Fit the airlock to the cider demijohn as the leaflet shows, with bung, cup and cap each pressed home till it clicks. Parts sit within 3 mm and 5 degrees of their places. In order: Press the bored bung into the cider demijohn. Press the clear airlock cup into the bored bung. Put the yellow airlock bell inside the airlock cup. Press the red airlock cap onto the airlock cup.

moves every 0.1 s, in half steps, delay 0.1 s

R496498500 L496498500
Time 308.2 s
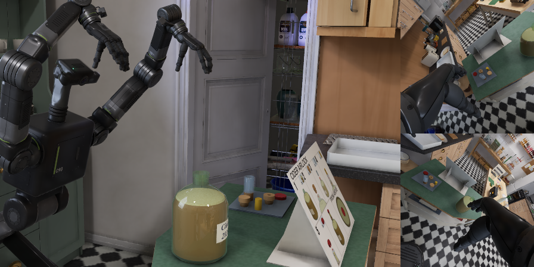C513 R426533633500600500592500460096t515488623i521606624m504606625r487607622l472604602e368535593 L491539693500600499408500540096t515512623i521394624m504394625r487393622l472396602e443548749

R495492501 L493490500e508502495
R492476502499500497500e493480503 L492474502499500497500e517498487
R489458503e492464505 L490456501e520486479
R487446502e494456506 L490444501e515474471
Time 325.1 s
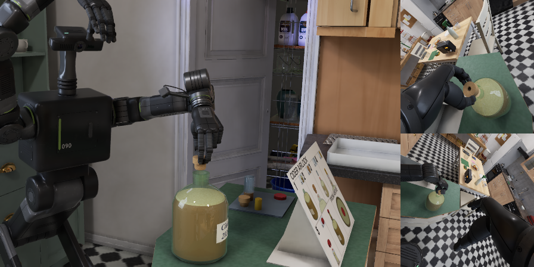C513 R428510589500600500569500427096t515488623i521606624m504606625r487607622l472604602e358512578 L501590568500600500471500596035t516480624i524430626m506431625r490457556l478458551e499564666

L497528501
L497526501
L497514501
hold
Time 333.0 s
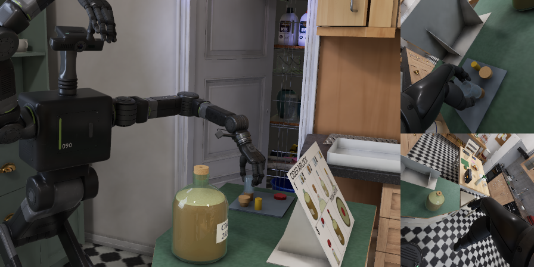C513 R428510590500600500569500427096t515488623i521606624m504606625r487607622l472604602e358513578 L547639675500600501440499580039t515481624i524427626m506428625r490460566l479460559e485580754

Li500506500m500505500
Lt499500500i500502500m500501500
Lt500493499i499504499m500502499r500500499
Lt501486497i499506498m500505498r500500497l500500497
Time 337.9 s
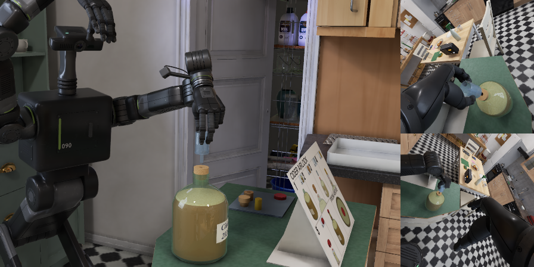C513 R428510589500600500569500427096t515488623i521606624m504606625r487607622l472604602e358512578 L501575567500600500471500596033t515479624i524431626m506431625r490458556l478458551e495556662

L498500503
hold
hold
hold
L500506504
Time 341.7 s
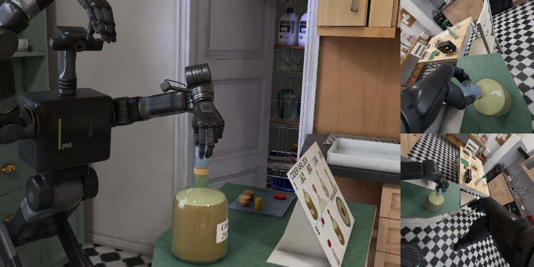C513 R428510589500600500569500427096t515488623i521606624m504606625r487607622l472604602e358512578 L501585567500600501471499596031t516478624i523432625m505433625r490457556l478458551e498562664

Lt500501500i500499500m500499500e500494504
Lt500501500i500498500m500499500
Lt500501500i499498500m500498500
L499496502t500502500i499498500m500498500
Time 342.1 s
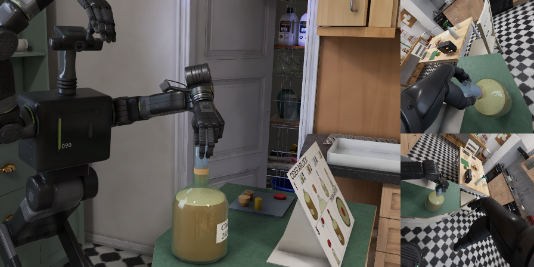C513 R428510589500600500569500427096t515488623i521606624m504606625r487607622l472604602e358512578 L501585567500600500471500596036t516481625i523429626m505431625r490457556l478458551e498561665

L499488502t500507499i500492499m500491499r500501502l500502502
L499476502t499510500i501488500m501487500r500502506l501503503
L497462501t499510500i501486500m501486500r500501505l500502505
L497456501i501492500r500501503
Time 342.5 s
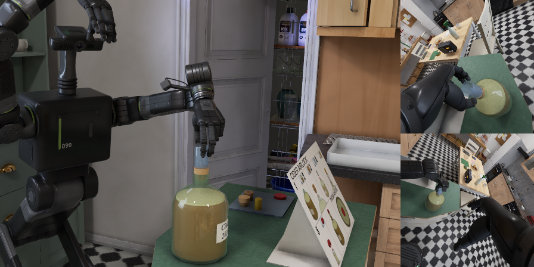C513 R428510589500600500569500427096t515488623i521606624m504606625r487607622l472604602e358512578 L501582568500600500471500596055t515489624i523419625m505420625r490459560l479461554e497559664

L497458501r500500502l500500502
L497468501r500500502l501500502
L497482501r500500502
L499492502t500499500r500500502l500500502
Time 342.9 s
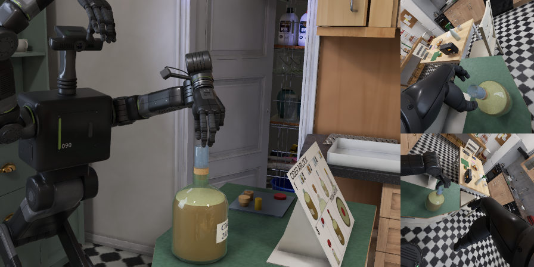C513 R428510589500600500569500427096t515488623i521606624m504606625r487607622l472604602e358512578 L501575567500600500471500596065t515493625i524414625m506414625r490459563l479461557e495556663

Lt500499500r500500502l500500502
hold
Lr500501501
Lt500501500i499499500m500501500
Lt500505501i498494501m500511498
Lt500511500i495487500m499533480
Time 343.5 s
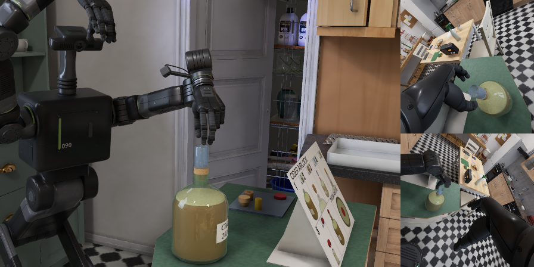C513 R428510589500600500569500427096t515488623i521606624m504606625r487607622l472604602e358512578 L501574567500600500471500596065t515493625i524414625m506414625r490460566l479461559e495556663

Lt500516499i493485499m500539461
Lt500514498i494488498m501527459
hold
Lm501503490
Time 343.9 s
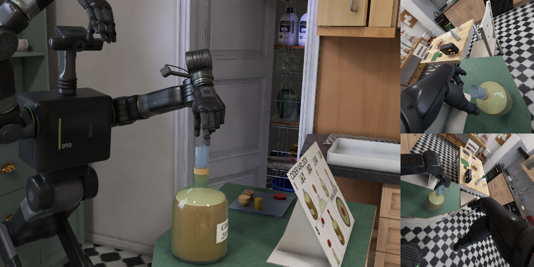C513 R428510589500600500569500427096t515488623i521606624m504606625r487607622l472604602e358512578 L501574567500600500471500596070t515511624i516395624m506456583r490460566l479461559e495556663

Lm500501494
Lm500500495
L499490502t500495501i499505501
L499476502t500489501i499511501
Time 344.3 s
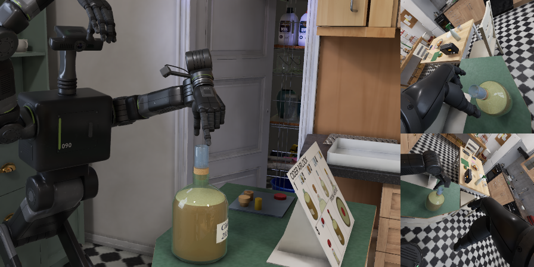C513 R428510589500600500569500427096t515488623i521606624m504606625r487607622l472604602e358512578 L501574567500600500471500596071t515512623i516396624m506457575r490460566l479461559e495556663

L505462515t500487501i500512500
L517456534500502500500t500487500i500508499
L533474557500504500500t500488500i500508499
L545510576500506500500t500487500i500512500e534514572
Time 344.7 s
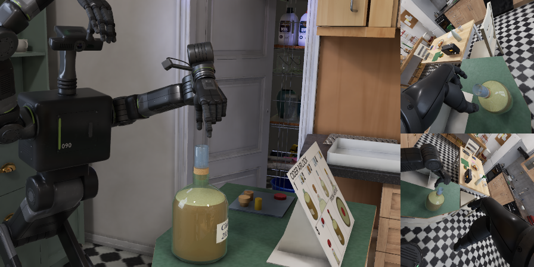C513 R428510589500600500569500427096t515488623i521606624m504606625r487607622l472604602e358512578 L504567572500600500472500596048t515496624i515410625m506457574r490460566l479461559e496554666

L554542586t500498500i500504500
L554554588500504500500t501488500i501511500m500500499r500500499l500500499
L552554585500506500500t500499500i500502500m500500501r500500501l501500500
L549556585500506500500t500497500i500504500m500500501r500500501
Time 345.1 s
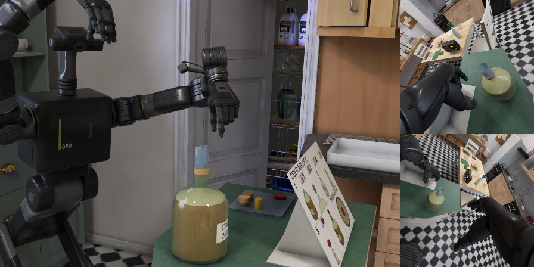C513 R428510589500600500569500427096t515488623i521606624m504606625r487607622l472604602e358513578 L513574587500600500475500597035t515488624i515419625m506457574r490460565l479461559e503559680

L547556582500506500500t500496499i500506499m500500501
L548560580502506501500t501481496i502520496m500500497r500499498l500499498
L548564580t500499500i500501500m500500499r499500500l499500500e505536578
L547566577500504500500i499493501l500500501
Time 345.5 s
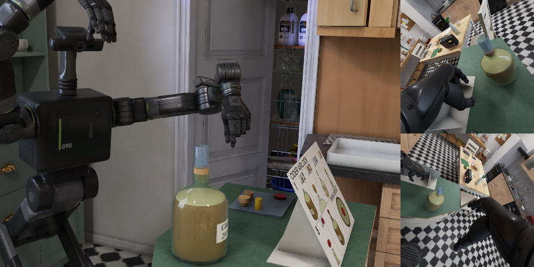C513 R428510589500600500569500427096t515488623i521606624m504606625r487607622l472604602e358512578 L525588606500600500479500598014t516474623i516435623m506457573r490460565l479461558e507571701

L545568576500506500500r500500501
L544570575500506500500m500500501
L543572572500504500500
L543574572500504500500
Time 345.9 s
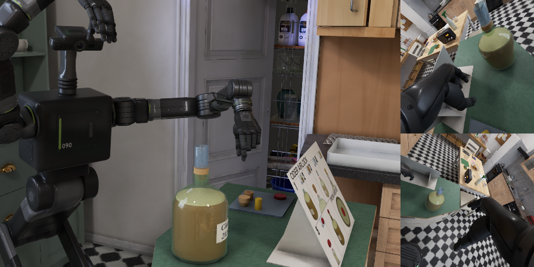C513 R428510589500600500569500427096t515488623i521606624m504606625r487607622l472604602e358512578 L535603622500600500483500598027t515483624i515424625m506457574r490460566l479461560e505578716

L543576572500504500500
L543576572500504500500
L542576570500504500500
L541574569500504500500
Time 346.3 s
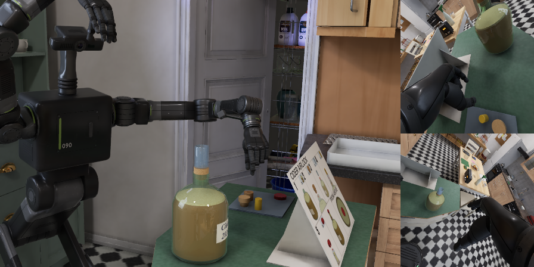C513 R428510589500600500569500427096t515488623i521606624m504606625r487607622l472604602e358512578 L543618635500600500485500599028t515483624i515424625m506457574r490460566l479461560e503583724

L540572566500504500500
L533566557e492506521
L523554539500502500500
L513542524
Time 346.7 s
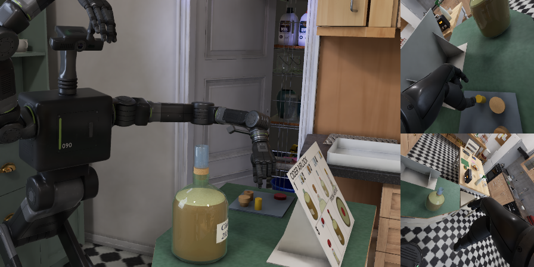C513 R428510589500600500569500427096t515488623i521606624m504606625r487607622l472604602e358513578 L551633648500600500488500599028t515483624i515424625m506457574r490460566l479461560e501586730

L504528509
hold
hold
hold
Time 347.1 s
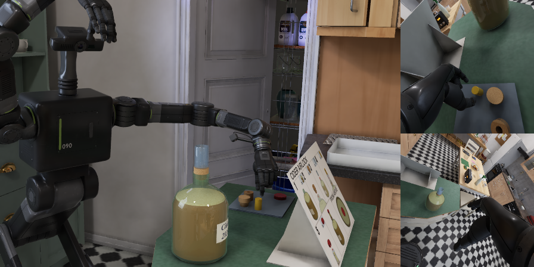C513 R428510589500600500569500427096t515488623i521606624m504606625r487607622l472604602e358513578 L554640652500600500488500599028t515483624i515424625m506457574r490460566l479461560e500587731

hold
hold
L497496498
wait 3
L496506500t500494500i500504500
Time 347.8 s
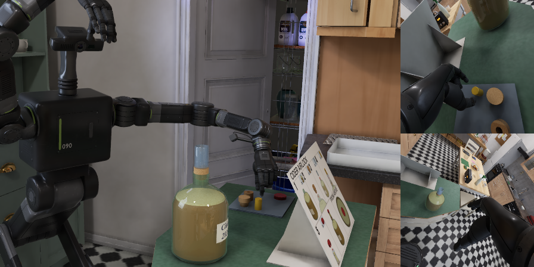C513 R428510589500600500569500427096t515488623i521606624m504606625r487607622l472604602e358513578 L553640651500600500488500599028t515483624i515424625m506457574r490460566l479461560e500587731

L496516500
L495526501501502498500t500494500i500504500
L496530500t500496500i500504500
L496526500t500496500i500504500
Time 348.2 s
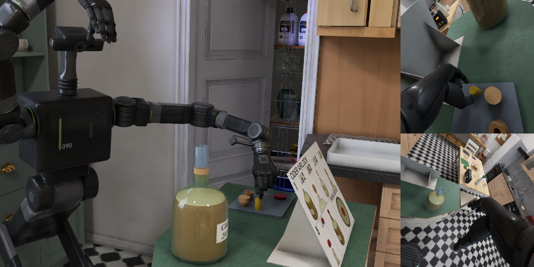C513 R428510589500600500569500427096t515488623i521606624m504606625r487607622l472604602e358513578 L553645651500600500489500599019t515476624i515428625m506457574r490460566l479461560e500588731

L497520501t500496500i500504500
L497510501t500496500i500504500
Lt500496500i500504500
Lt500496500i500504500
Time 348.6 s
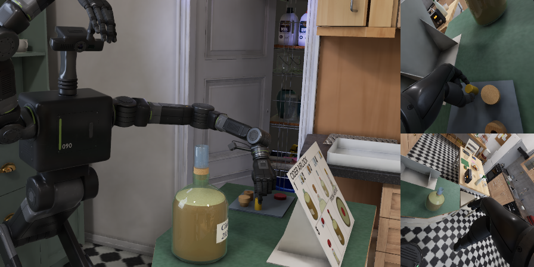C513 R428510589500600500569500427096t515488623i521606624m504606625r487607622l472604602e358513578 L553648651500600500489500599012t515472624i515433625m506457574r490460566l479461560e500589730

Lt500496500i500504500
Lt500498499i500503499l500500499
Lt500494498i501506498m500500497r500500497l500500498
Ll500500497
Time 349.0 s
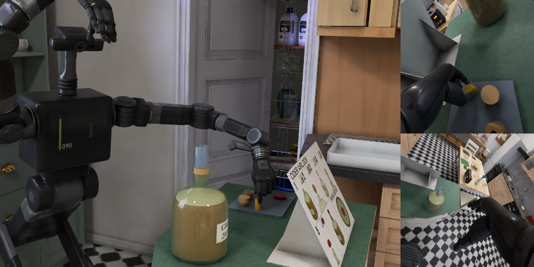C513 R428510589500600500569500427096t515488623i521606624m504606625r487607622l472604602e358513578 L553648651501600500489500599010t515471624i515434625m506457574r490460565l479461559e500589730

L500496500t500493498i501506499m500500497r500500497
L500488500m500500497r500500497l501500497
L498478499m500500497r500500497
L497466501m500500497r500500497l501499498
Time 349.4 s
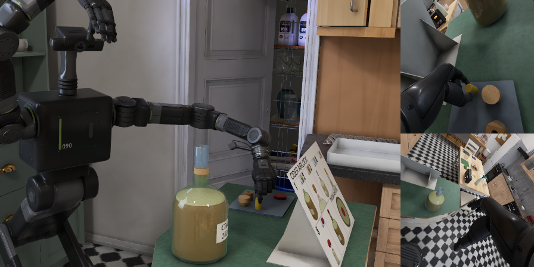C513 R428510589500600500569500427096t515488623i521606624m504606625r487607622l472604602e358513578 L553646651501600500489500599010t515470624i516434625m506457569r490460561l479461555e500589731

L497462501i500507498m500500497r500500497l500499498
L496464500
L496472500m500500497r499499498l500499498
L498482499
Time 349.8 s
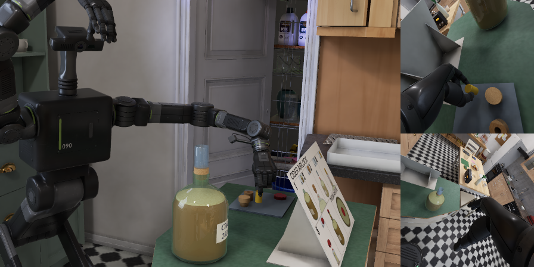C513 R428510589500600500569500427096t515488623i521606624m504606625r487607622l472604602e358513578 L553640651501600500489500599010t515470624i515435625m506457566r490460558l479460553e500587731

hold
Lm500499499r500498499
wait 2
L492488490500498500500
L485478482
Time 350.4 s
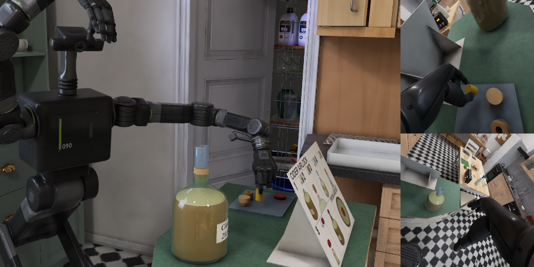C513 R428510589500600500569500427096t515488623i521606624m504606625r487607622l472604602e358513578 L553639651500600500489500599010t515470624i515435625m507456564r490457557l479459552e500587731

L476462467
L468452455500498500500
L462438442500496500500
L459432436500496500500
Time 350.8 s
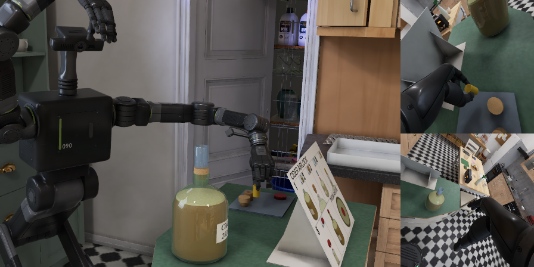C513 R428510589500600500569500427096t515488623i521606624m504606625r487607622l472604602e358513578 L548631644500600500487500599010t515470624i515435625m507456564r490457557l479459552e501585728

L455426431500496500500e513478466
L455426431500496500500
L455426431500496500500
L454428433500496500500
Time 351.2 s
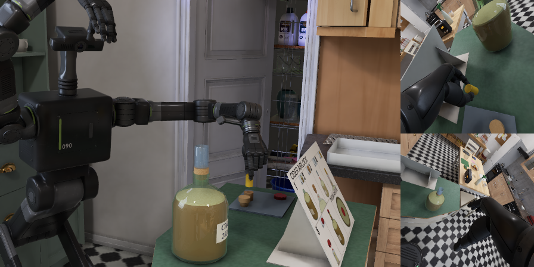C513 R428510589500600500569500427096t515488623i521606624m504606625r487607622l472604602e358513578 L540617630500600500484500599010t515470624i515435625m507456564r490457557l479459552e504581720

L452426432500496500500
L454426433500496500500
L453426430498496499500
L453426430498494499500e505462438
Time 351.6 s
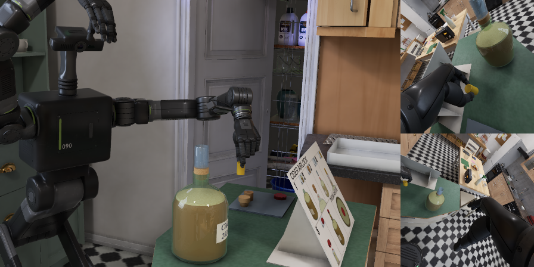C513 R428510589500600500569500427096t515488623i521606624m504606625r487607622l472604602e358513578 L531602615500600500482500598010t515470624i515435625m507456564r490457557l479459552e507576708

L453426430
L452424432500496500500
L454428433500496500500
L455426431500496500500
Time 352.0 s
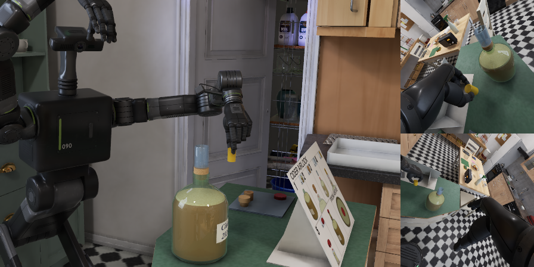C513 R428510589500600500569500427096t515488623i521606624m504606625r487607622l472604602e358513578 L522587601500600500478500598010t515470624i515435625m507456564r490457557l479459552e506568694

L454428433500496500500
L452426432499496497500
L452426432499494497500e468444425
L452426432
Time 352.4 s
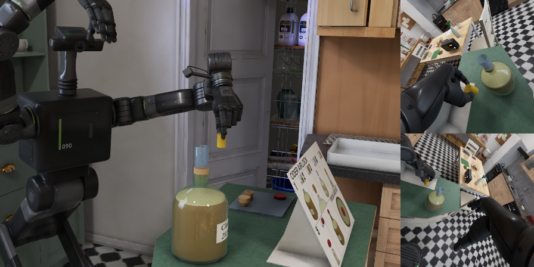C513 R428510589500600500569500427096t515488623i521606624m504606625r487607622l472604602e358513578 L513573587500600500475500597010t515470624i515435625m507456564r490457557l479459552e502558678

L453428430500496500500
L454442433500496500500
L460478441498496499500
L468518455498496499500
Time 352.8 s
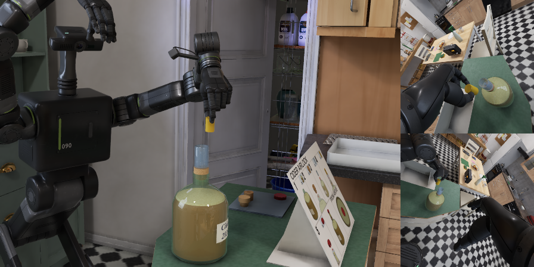C513 R428510589500600500569500427096t515488623i521606624m504606625r487607622l472604602e358512578 L504560572500600500472500596010t515470624i515435625m507456564r490457557l479459552e493549663

L484538476
L495532492
L499518502
hold
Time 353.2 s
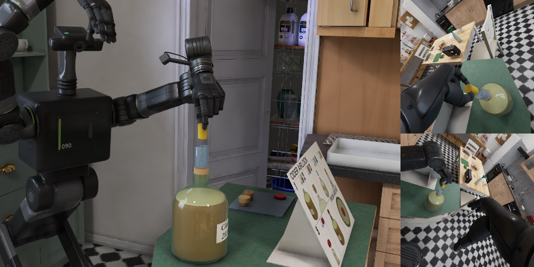C513 R428510589500600500569500427096t515488623i521606624m504606625r487607622l472604602e358512578 L501567567500600500471500596010t515470624i515435625m507456564r490457557l479459552e493553661

hold
hold
hold
hold
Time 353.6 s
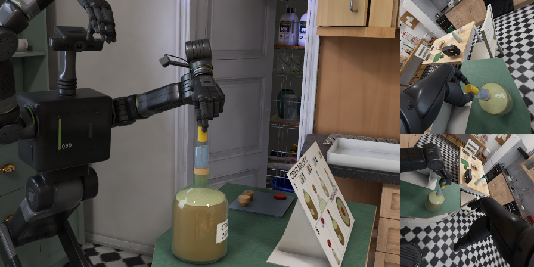C513 R428510589500600500569500427096t515488623i521606624m504606625r487607622l472604602e358512578 L501567568500600500471500596010t515470624i515435625m507456564r490457557l479459552e494553661

hold
L498498503
hold
hold
L499498502
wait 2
L497510501
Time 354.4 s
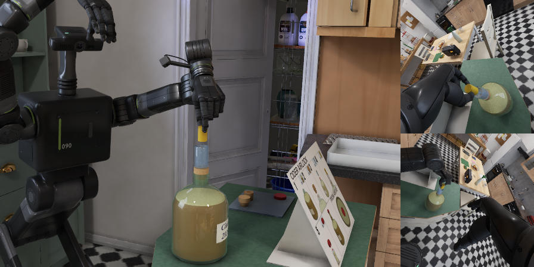C513 R428510589500600500569500427096t515488623i521606624m504606625r487607622l472604602e358512578 L501567568500600500471500596010t515470624i515435625m507456564r490457557l479459552e494553662

L497522501e506504506
L499532502e510512511
L498532503
L499532502
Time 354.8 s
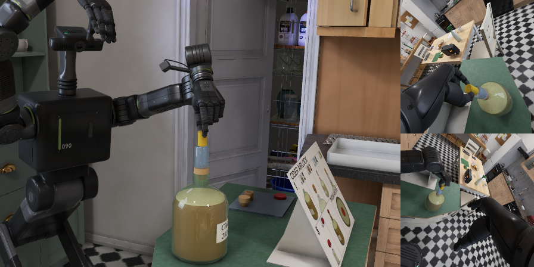C513 R428510589500600500569500427096t515488623i521606624m504606625r487607622l472604602e358512578 L501572568500600500471500596010t515470624i515435625m507456564r490457557l479459552e496555663

L497528501
L497516501
hold
hold
